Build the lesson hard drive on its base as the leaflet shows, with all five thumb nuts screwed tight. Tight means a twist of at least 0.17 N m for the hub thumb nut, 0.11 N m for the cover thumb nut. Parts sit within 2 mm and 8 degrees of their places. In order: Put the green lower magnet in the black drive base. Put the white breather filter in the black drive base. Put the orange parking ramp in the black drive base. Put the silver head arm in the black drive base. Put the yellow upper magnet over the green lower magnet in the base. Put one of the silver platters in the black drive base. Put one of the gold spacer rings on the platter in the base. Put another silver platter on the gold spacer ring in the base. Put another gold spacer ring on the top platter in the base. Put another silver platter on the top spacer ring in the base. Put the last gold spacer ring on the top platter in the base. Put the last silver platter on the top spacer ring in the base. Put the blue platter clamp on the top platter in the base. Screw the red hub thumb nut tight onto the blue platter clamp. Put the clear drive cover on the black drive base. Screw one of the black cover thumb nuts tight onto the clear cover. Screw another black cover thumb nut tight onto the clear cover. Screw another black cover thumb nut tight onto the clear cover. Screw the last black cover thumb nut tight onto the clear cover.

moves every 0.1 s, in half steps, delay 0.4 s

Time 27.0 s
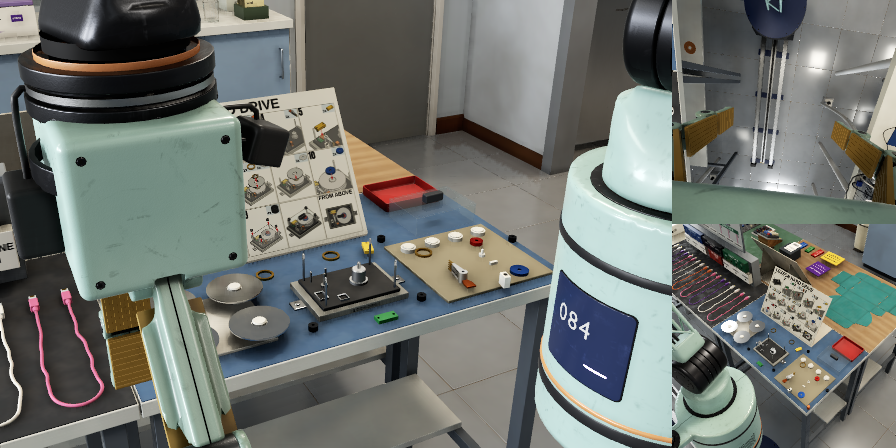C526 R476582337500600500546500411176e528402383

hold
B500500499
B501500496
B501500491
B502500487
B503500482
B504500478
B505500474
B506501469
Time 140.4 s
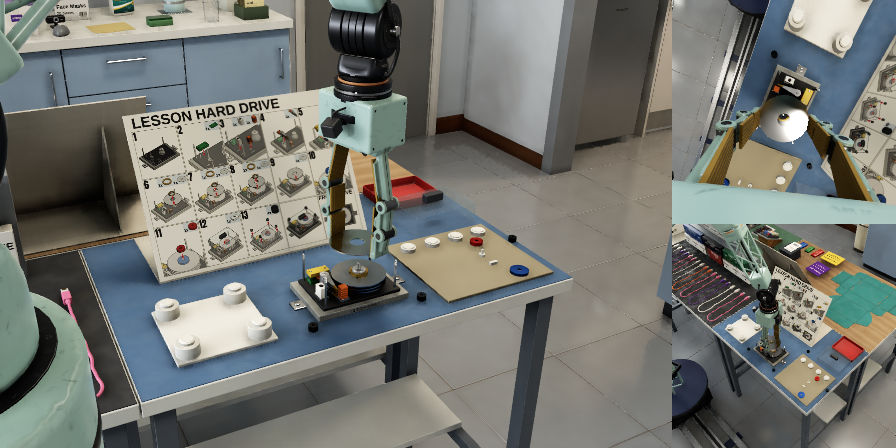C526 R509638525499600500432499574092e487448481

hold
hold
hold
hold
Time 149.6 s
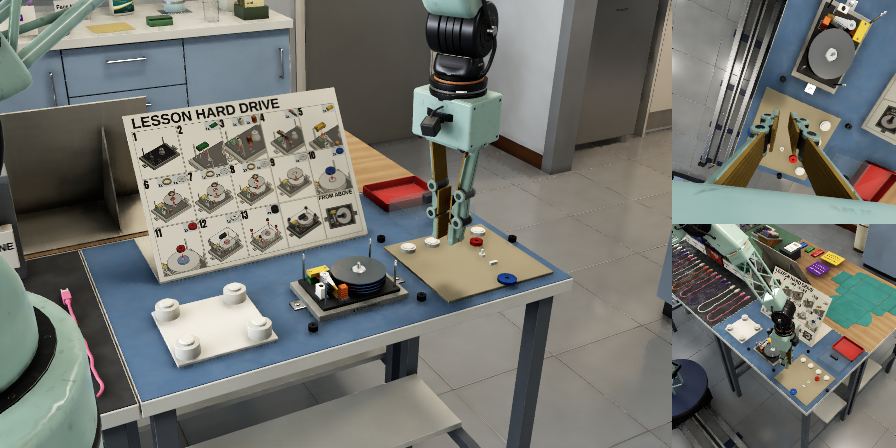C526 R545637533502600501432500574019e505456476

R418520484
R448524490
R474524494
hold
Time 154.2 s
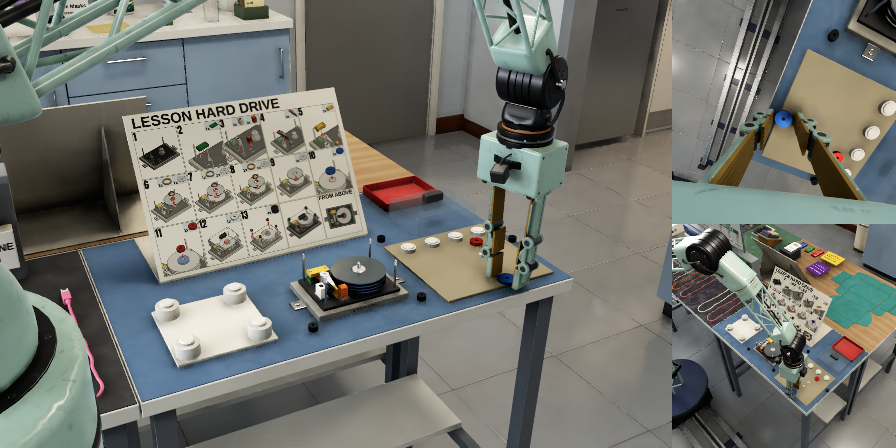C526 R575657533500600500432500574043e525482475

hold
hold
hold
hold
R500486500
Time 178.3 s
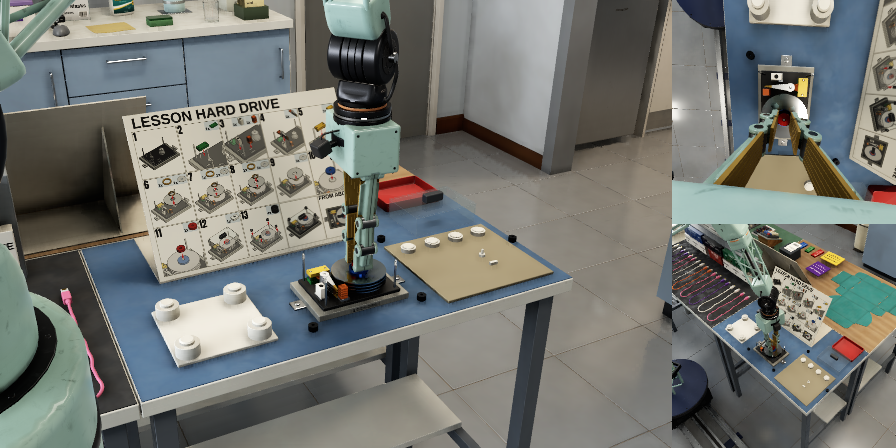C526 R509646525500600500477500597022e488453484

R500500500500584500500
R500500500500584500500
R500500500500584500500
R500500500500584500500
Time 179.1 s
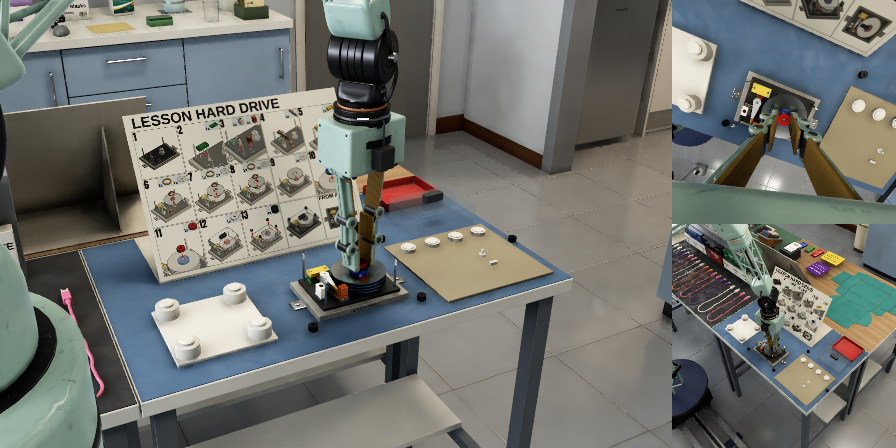C526 R509646525500600500584500554022e488453484

R500500500500556500500
R500500500500524500500
hold
hold
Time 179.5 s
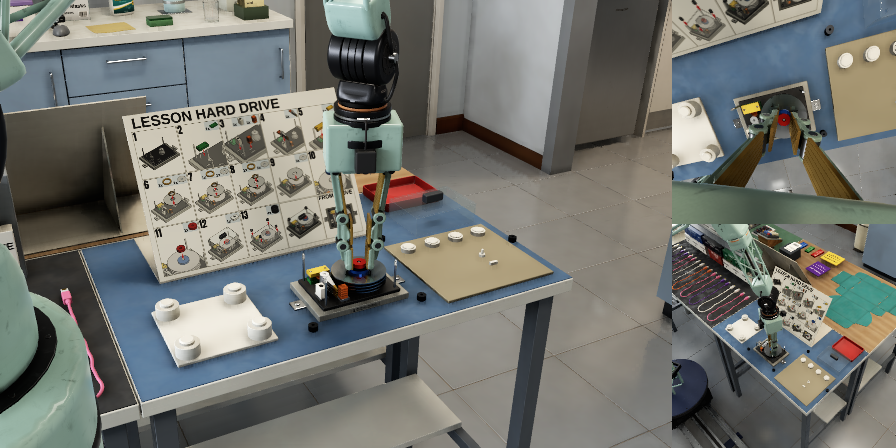C526 R509646525500600500600500495022e488453484

R500500500500500500514
R500500500500500500507
hold
hold
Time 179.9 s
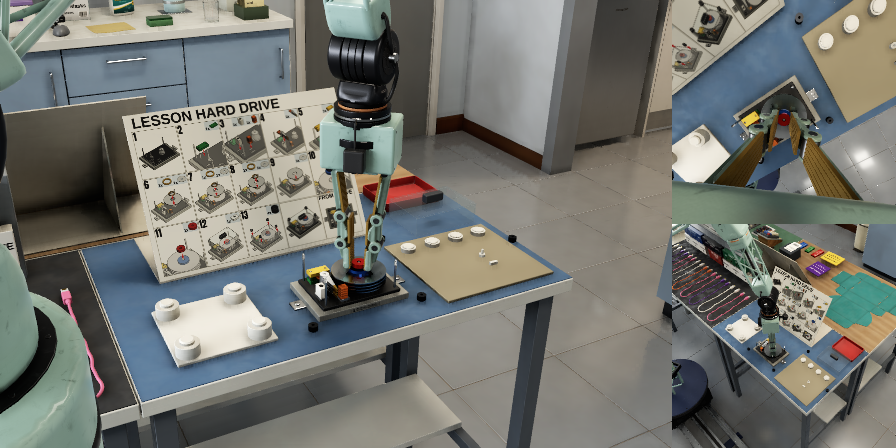C526 R509646525500600500597500477022e488453484

hold
hold
R500500500500498500500
R500500500500472500500
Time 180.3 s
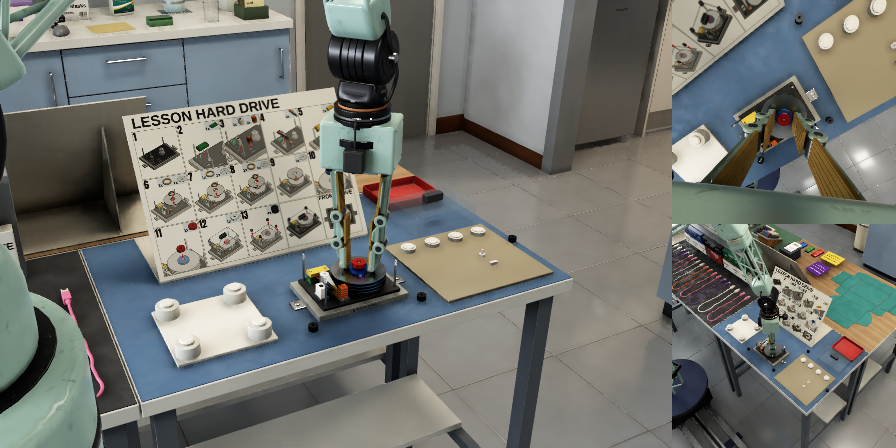C526 R509646525500600500597500477029e488453484

R500500500500438500500
R500500500500418500500
R500500500500414500500
R500500500500412500500
R500500500500412500500
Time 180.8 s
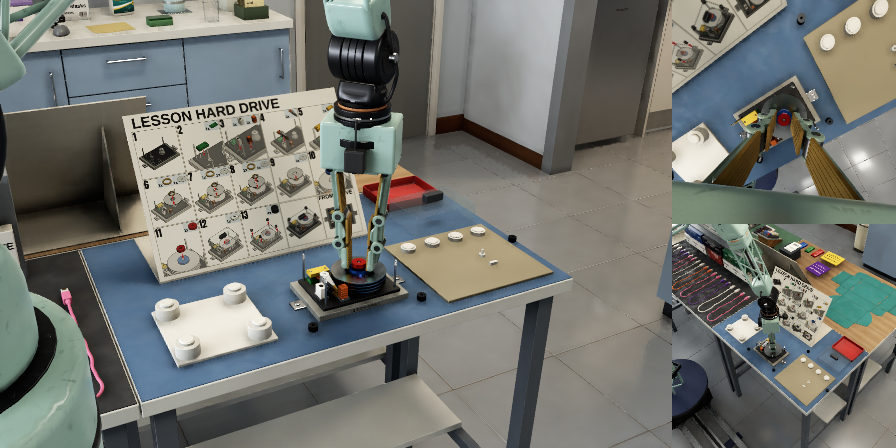C526 R509646525500600500600500490029e488453484

R500500500500414500500
R500500500500414500500
R500500500500414500500
R500500500500414500500
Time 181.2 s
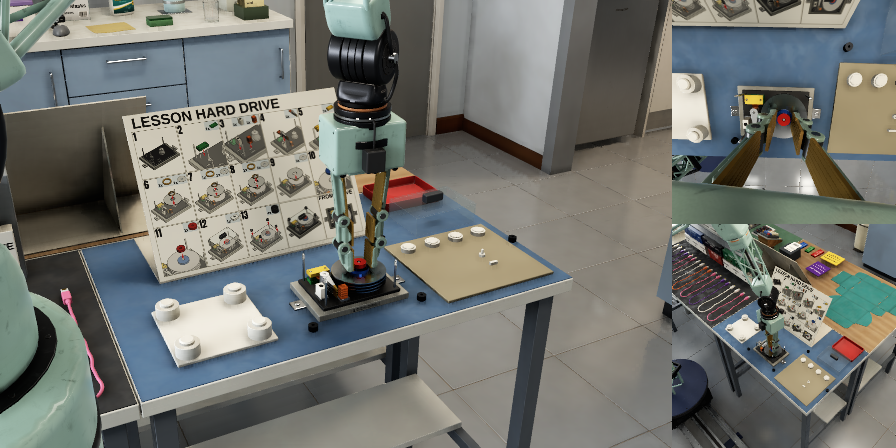C526 R509646525500600500586500551029e488453484

R500500500500414500500
R500500500500414500500
R500500500500414500500
R500500500500414500500
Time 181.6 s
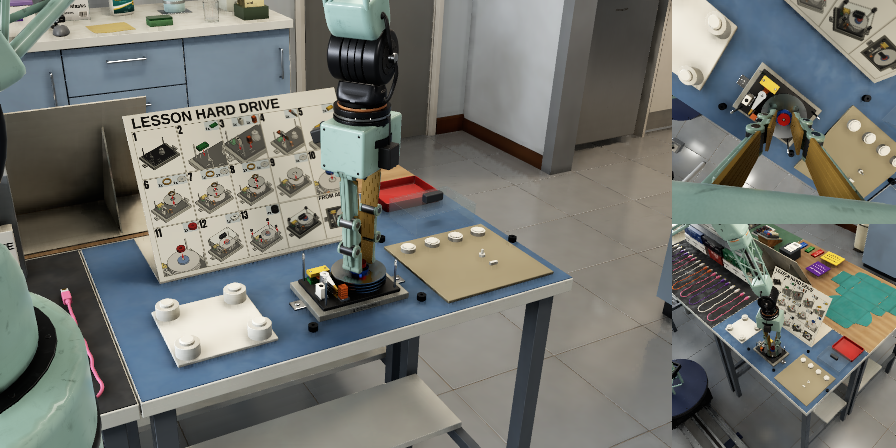C526 R509646525500600500540500592029e488453484

R500500500500414500500
R500500500500414500500
R500500500500414500500
R500500500500414500500
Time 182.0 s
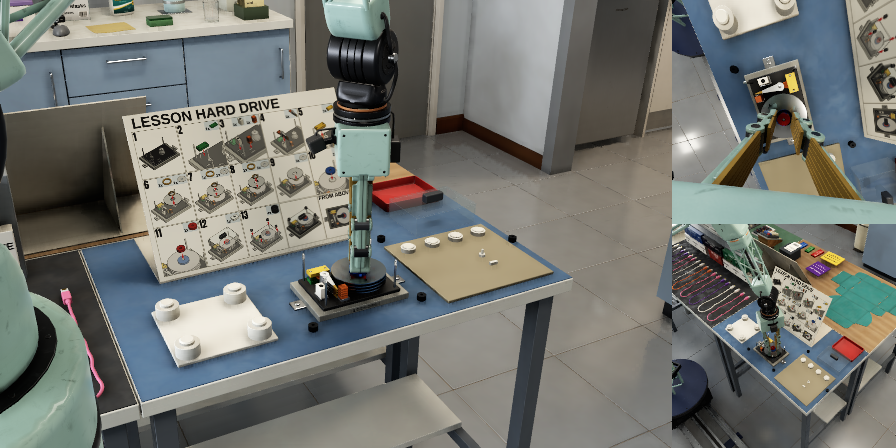C526 R509646525500600500486500599029e488453484

R500500500500414500500
R500500500500414500500
R500500500500414500500
R500500500500414500500
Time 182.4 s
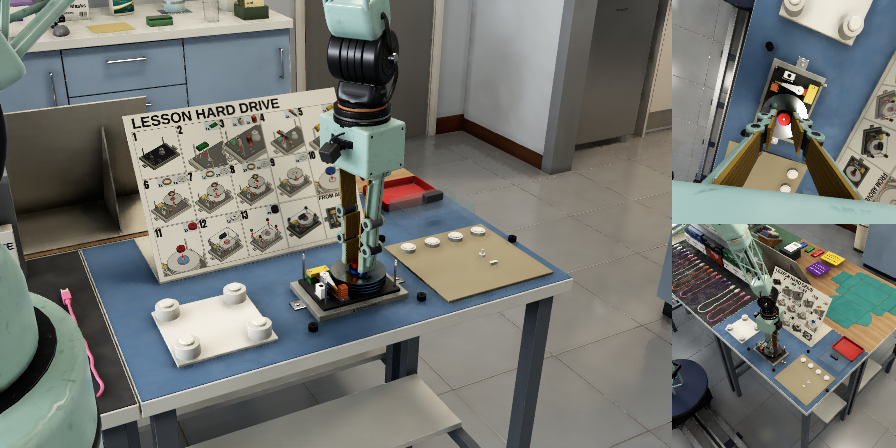C526 R509646526500600500425500566029e488453484

R500500500500414500500
R500500500500414500500
R500500500500414500500
R500500500500414500500
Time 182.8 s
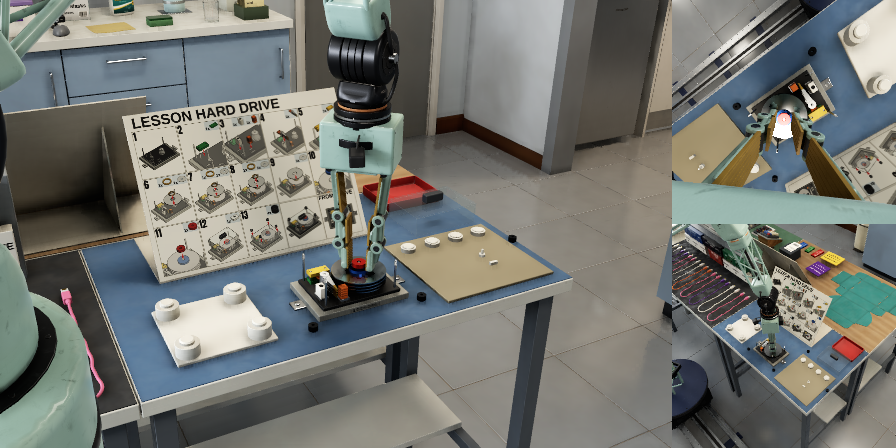C526 R509646526500600500400500509029e488453483

R500500500500414500500
R500500500500414498500
R500500500500414498500
R500498500500416500500
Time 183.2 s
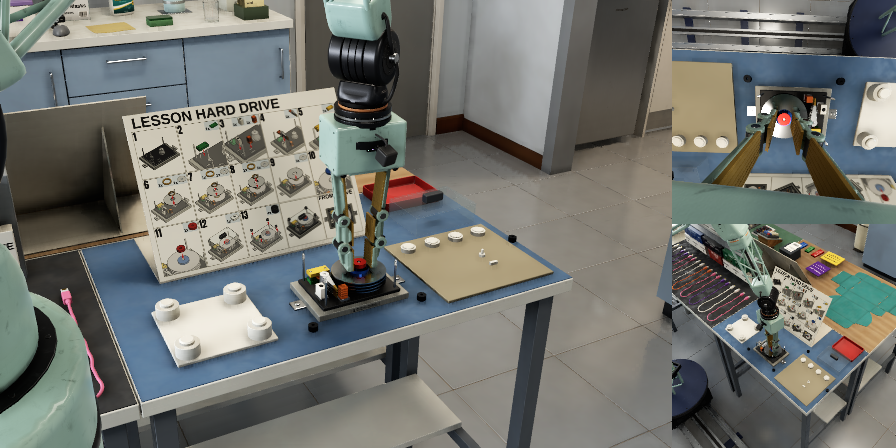C526 R509646526500600500414500449029e488453483

R500500500500442500500
R500500500500476500500
hold
hold
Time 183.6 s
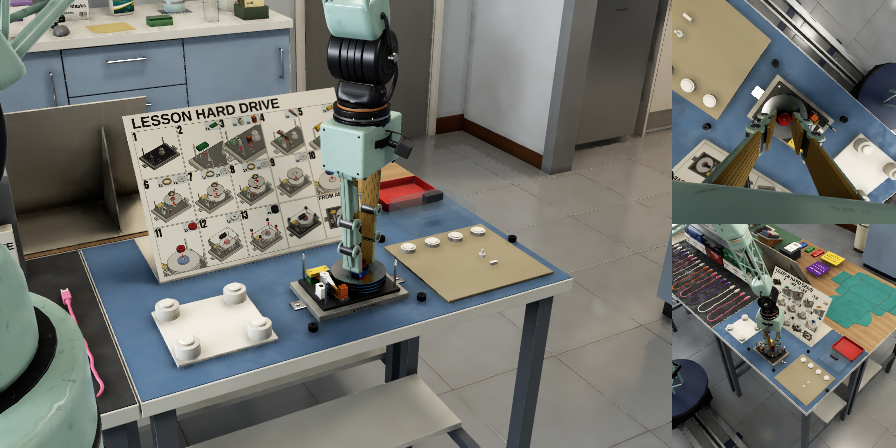C526 R509646526500600500460500408029e488453484

R500500500500502500487
hold
hold
hold
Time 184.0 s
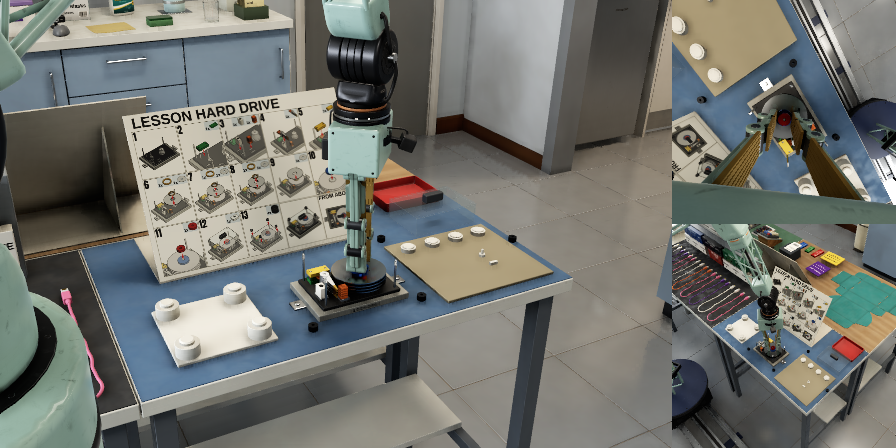C526 R509646525500600500478500403029e488453484

R500500500500502500500
R500500500500528500500
R500500500500562500493
R500500500500582500504
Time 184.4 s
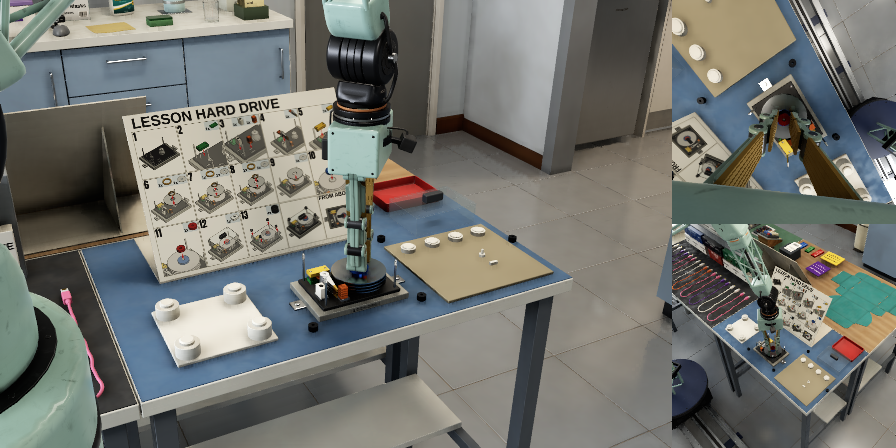C526 R509646525500600500477500403022e488453484

R500500500500586500500
R500500500500586500500
R500500500500586500500
R500500500500586500500
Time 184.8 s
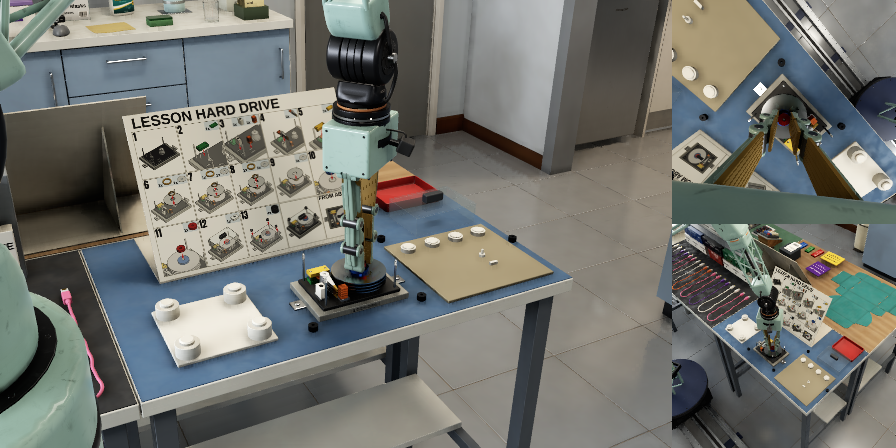C526 R509646525500600500444500417022e488453484

R500500500500586500500
R500500500500586500500
R500500500502586500500
R500500500502586500500
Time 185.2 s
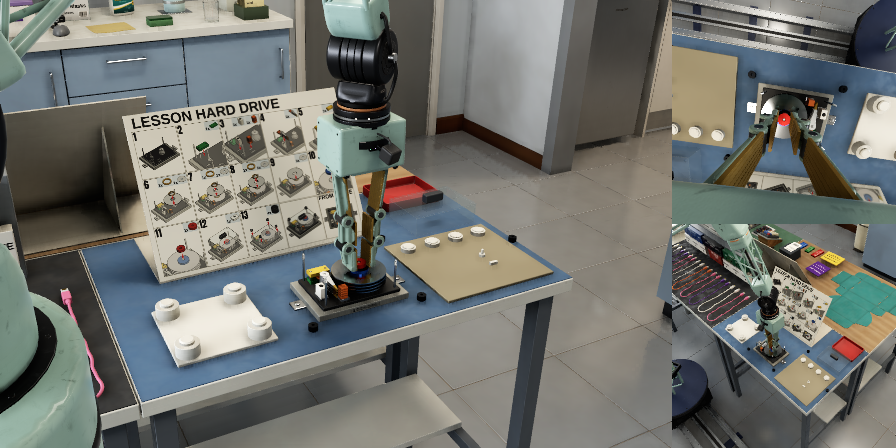C526 R509646525500600500406500466022e488453484

R500500500500586500500
R500500500498586502500
R500500500500586502500
R500500500502586500500
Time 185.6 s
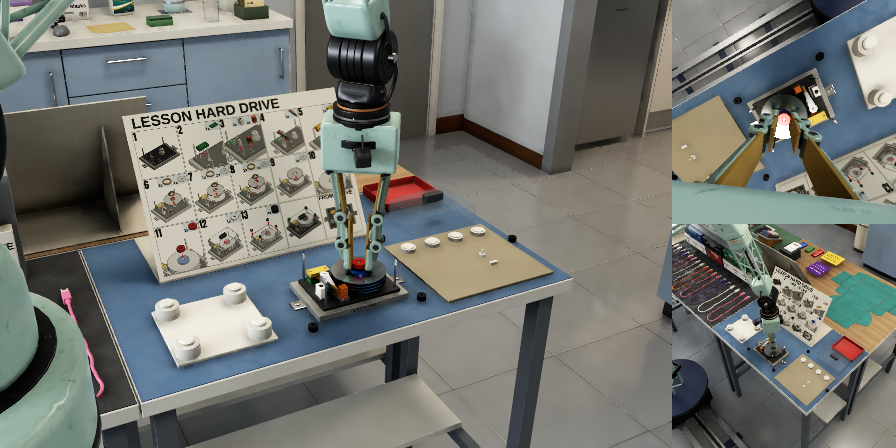C526 R509646525501600501404500528022e488453483

R500500500502586498500
R500500500498586500500
R500500500500586502500
R500500500500586502500
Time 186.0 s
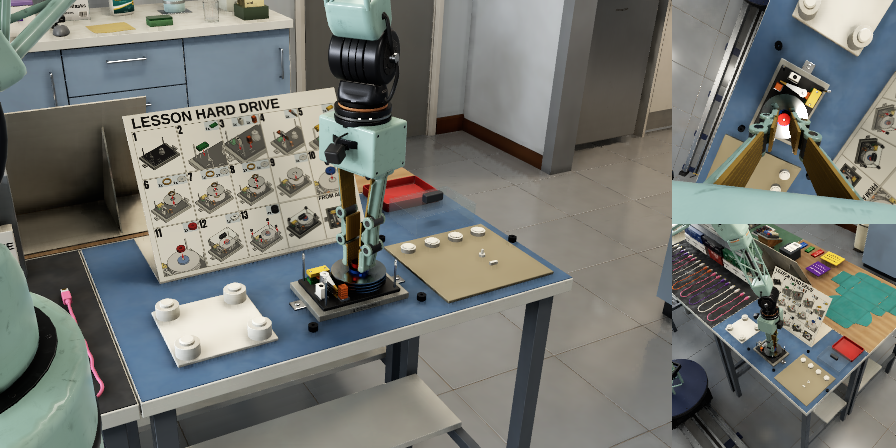C526 R509646525500600501438500579022e488453483

R500500500500586500500
R500500500500586498500
R500500500500586500500
R498500500502586502500
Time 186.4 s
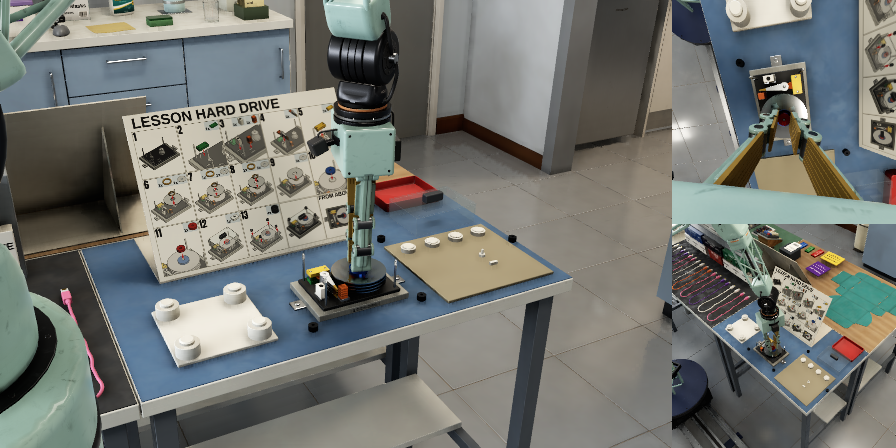C526 R509646525499600500497500600022e488453483

R500500500500588502500
R500500500498588498500
R500500500500586498500
R498500500502584500500
